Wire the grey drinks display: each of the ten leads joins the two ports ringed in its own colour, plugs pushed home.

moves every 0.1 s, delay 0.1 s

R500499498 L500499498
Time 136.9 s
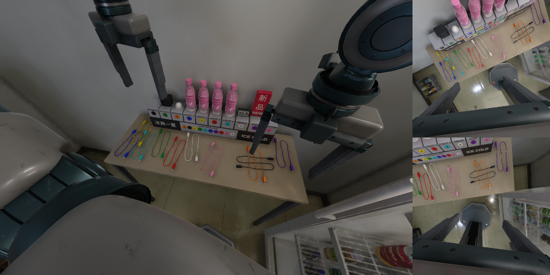C550 R544574294500600500588500452128e593458245 L452556344500600500588500452128e374488310 E529550

B500503502
B499510507
B498519515
R497499500 B496529523
B495538529
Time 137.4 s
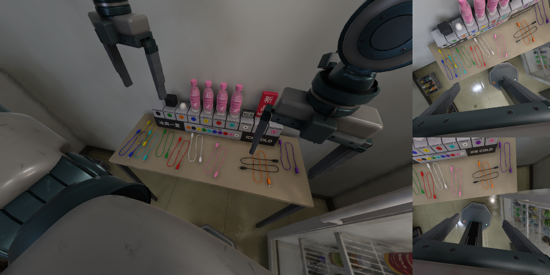C550 R544575294499600500588501452128e591458246 L451556344499600500588501452128e372488311 E529550

B494546535
B493552540
B492557544
B491560546
B490561548
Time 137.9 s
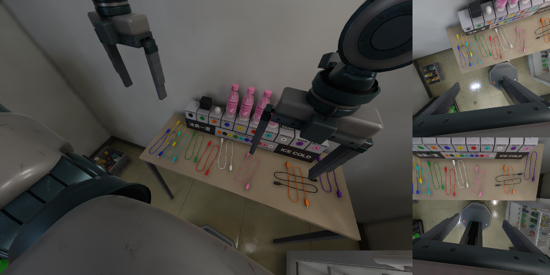C550 R544574294500600500588500452128e596457242 L452556344500600500588500452128e378488311 E529550

B490562548
B491561547
B492558545
B493553542
B494547537
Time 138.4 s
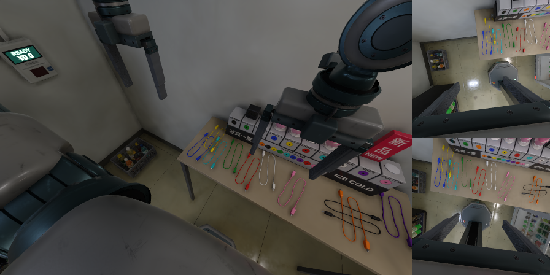C550 R544574294500600500588500452128e597457242 L452557343500600499588500452128e379488311 E529550

R503500497 B494540531
B495531525
B497522518
L503498497 B499513510
hold
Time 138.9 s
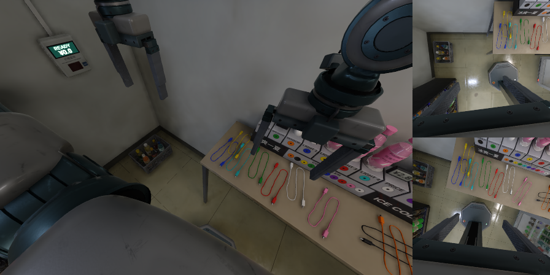C550 R545574294500600500588499452128e596458244 L453556343500600500588500452128e377488310 E529550

hold
hold
hold
hold
hold
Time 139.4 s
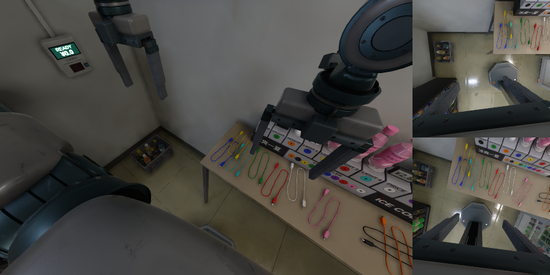C550 R544575294500600500588500452128e593458245 L452556344499600500588500452128e373488311 E529550

hold
hold
hold
hold
hold
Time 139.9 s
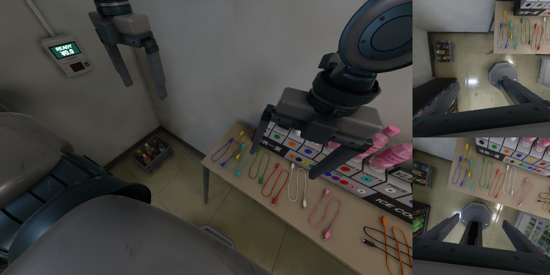C550 R544574294500600500588500452128e594458245 L452556344500600500588500452128e374488310 E529550

hold
hold
E495500
E476500
E446499
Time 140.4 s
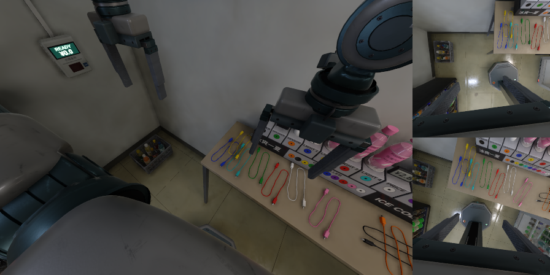C550 R544574295500600500588500453128e593458246 L451556343500600500588500453128e373488309 E528550

E412499
E383498
E367498
E364498
E376499
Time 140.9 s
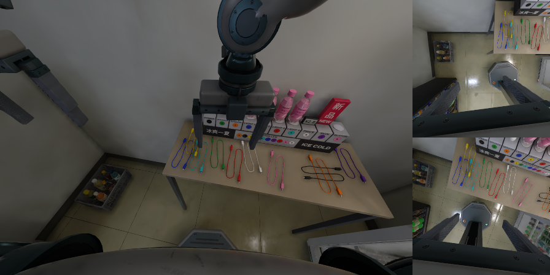C550 R506575308500600500600500504128e573458292 L401556304500600499600500504128e351488235 E498550

E402499
E437500
hold
hold
hold
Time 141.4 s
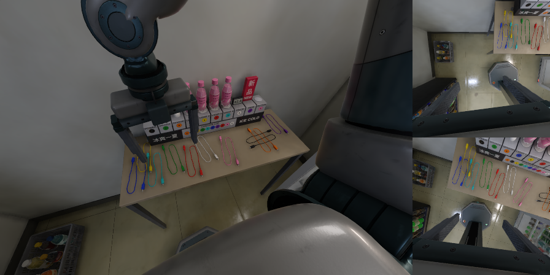C549 R474575305500600500589500545128e542458317 L380557257500600500589500545128e363488174 E474550

hold
hold
hold
R502500500496505502475e507509515
R502502500492511504460e516517529 L500499500
R502504500485521506467 L499498500
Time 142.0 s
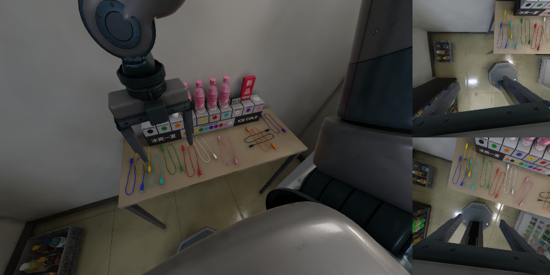C549 R473575304499600498590501543095e542458318 L380557256500600500589500546128e363488174 E473550

R501506501478529508464 L498498501
R499506501473535509500 L496497500499500500500
R497506502470538510475e547540542 L494497500499500499500
R495505503469540509500 L491497500
R493505505469540507500 L490497500499500499500
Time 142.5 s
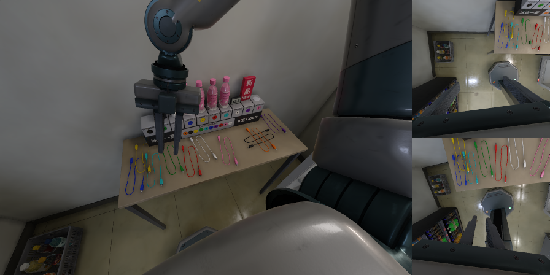C549 R472577305481593469598519497027e556471335 L378556256501600499589500546128e363489173 E473550

R491505508468540506500 L488496499499499499500
R491505511467540505500 L486495499498499499500
R491505515467540504500 L485495500
R491506518467540502500e540549521 L483494500498500499500
R491507522467540501500e537549517 L482493499498500499500
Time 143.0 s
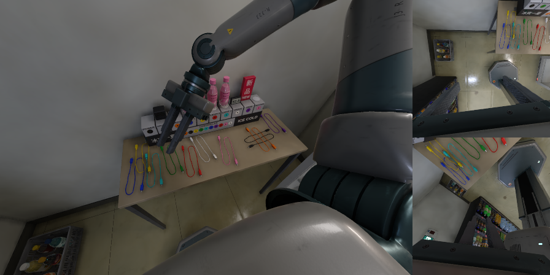C549 R468579308454574451581512442027e575490348 L372555257503600497589499546128e361491174 E473550

R492509525466540500500e537550514 L480492499498499499500
R493510529466540499500 L480491499498499499500
R496513532466539499500 L481491499498499499500
R498515536466539498500 L483491498498500499500
R501517538466539497500 L484492498498500499500
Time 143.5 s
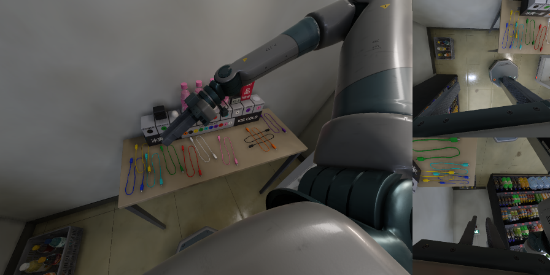C549 R464584320424549457531470410027e590510354 L363551256505600494588498547128e360491175 E473550

R504520541466539496500 L486492498
R507523542466539496500 L487493498499499499500
R510526544466539496500 L489493498499499499500
R514529545466539496500 L490494498
R517531546466539496500 L492494498499500500500
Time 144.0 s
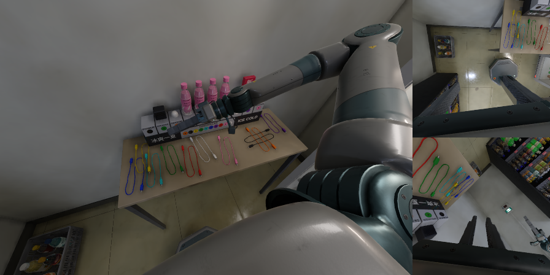C549 R466593338409539484482428433027e604531354 L357549256507599492588497548128e359491176 E473550

R521534546466539496500 L493495498499500500500
R524535546466539497500 L494495498
R527537545466539497500 L495496498499500500500
R530538544467540497500 L496496498
R533538542467540498500 L497497498
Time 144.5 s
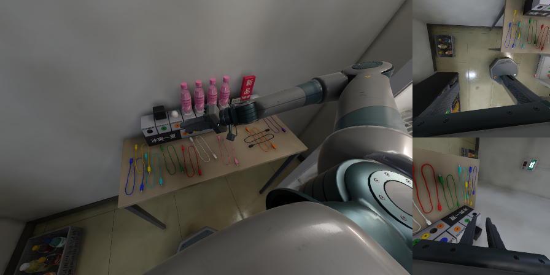C549 R474607357411543514455411493027e614550349 L354547256508599491588497548128e359491177 E473550

R535538540468541499500
R537537538468542500500 L499498499
R537537535469542501500 L499498499
R538536533470543502500
R538535531471543503500
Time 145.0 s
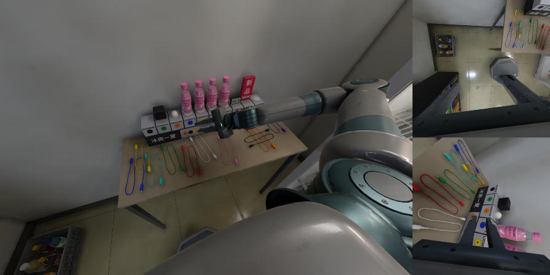C549 R488623373428557539470423556027e619560345 L353546256508599491588498548128e359491178 E473550

R538533529472544504500
R537531525473544505500e491508505 L501499498
R536529523474545505500
R534527520476546506500
R531525517477546507500
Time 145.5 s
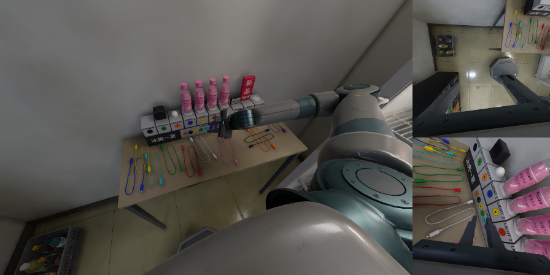C549 R503637385453572551520453586027e617565345 L353546255508599491588498548128e359491178 E473550

R528523514478547508500
R526521512479547509500
R522519509480548509500e483510511
R519517506481547509500e481510511
R514514503484544508500e482509511
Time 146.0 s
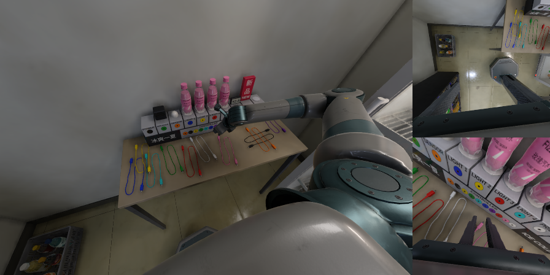C549 R514646391478584549576484562027e612570348 L353546255508599491588498548128e359491178 E473550

R511512501486539507500e482508510
R507508500490531506500
R504505499493522504500 L501499499
R503503498496513503500
R502501498497507502500
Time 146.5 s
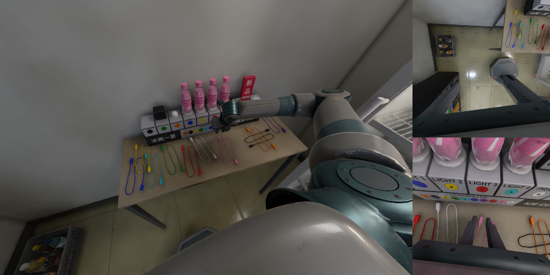C549 R517651391491590542597498523027e606573351 L353546255508599491588498548128e359491177 E473550

hold
hold
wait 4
L502498498
R501498499
hold
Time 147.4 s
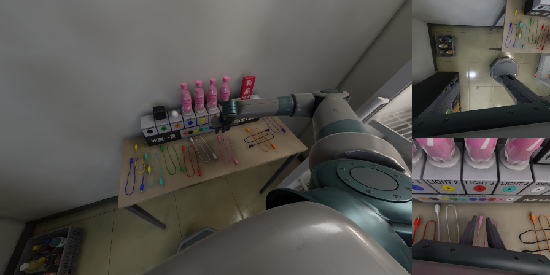C549 R518651391492591540598501517027e606573352 L353546255508599491588498548128e359491178 E473550

hold
hold
R501508500500501500500
R501518501500503500500
R501529501500504500500
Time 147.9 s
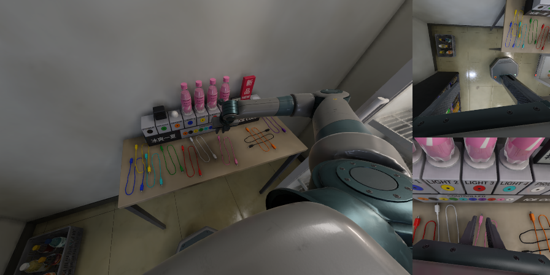C549 R518652391493591540599500517027e606573352 L353546255508599491588498548128e359491177 E473550

R501534501501504500500
R501533501501503500500
R501528500
R500518500500501500500
R501510499
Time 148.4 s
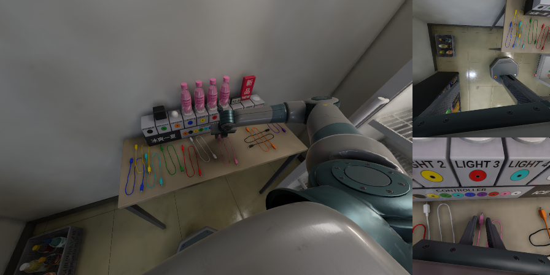C549 R518665392495591540599500513027e603580351 L353546255508599491588498548128e359491177 E473550

hold
R501501499
hold
R500500500500500500473
hold
